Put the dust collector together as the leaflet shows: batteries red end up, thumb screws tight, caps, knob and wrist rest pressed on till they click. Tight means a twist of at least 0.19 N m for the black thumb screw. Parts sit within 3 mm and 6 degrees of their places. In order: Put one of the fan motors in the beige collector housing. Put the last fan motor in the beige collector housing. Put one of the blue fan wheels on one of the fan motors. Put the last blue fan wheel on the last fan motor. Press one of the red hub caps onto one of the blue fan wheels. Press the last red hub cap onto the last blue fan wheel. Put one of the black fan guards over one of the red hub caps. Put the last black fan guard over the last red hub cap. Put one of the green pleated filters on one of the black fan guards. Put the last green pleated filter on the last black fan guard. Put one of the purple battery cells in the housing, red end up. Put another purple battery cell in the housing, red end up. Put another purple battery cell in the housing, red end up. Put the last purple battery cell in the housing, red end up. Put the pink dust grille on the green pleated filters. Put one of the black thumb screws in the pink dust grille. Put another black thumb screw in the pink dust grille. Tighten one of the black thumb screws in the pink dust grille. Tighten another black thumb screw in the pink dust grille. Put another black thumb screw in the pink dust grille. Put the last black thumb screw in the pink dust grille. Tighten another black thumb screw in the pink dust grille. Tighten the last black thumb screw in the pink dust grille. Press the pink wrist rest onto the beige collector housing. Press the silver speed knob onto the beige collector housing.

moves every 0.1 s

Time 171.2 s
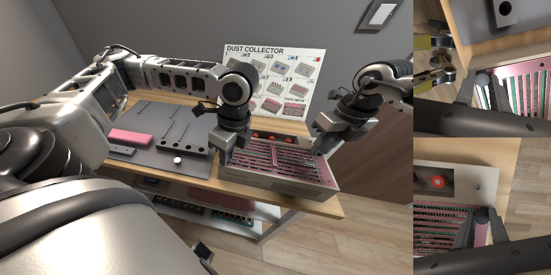C543 R582579319500600500600500497023e599527249 L512580312500600500572500570023e446529340 E537544

R500500498499557500500 L500500500500557500500e501499499
R500500498499557500500 L500500500500557500500
R500500498499557500500e500495499 L501500500500557500500
R499500499499557500500 L501500500500557500500
R499500499499557500500 L501500500500557500500e501499500
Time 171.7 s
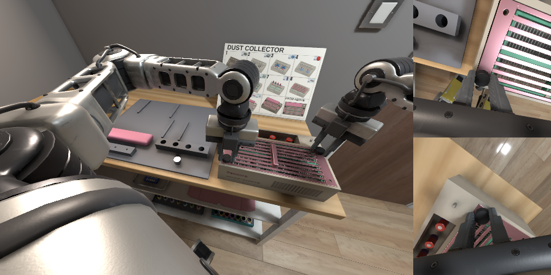C543 R583578319500600500547500412023e599525249 L512579312500600500596500473023e446529340 E537544

R499500499500557500500 L501500500500557500500
R499500499500557500500 L501500500500557500500
R499500499500557500500 L501500500500557500500
R499500499500557501500 L501500500500557500500
R499500499500557501500 L501500500500557500500e500499501
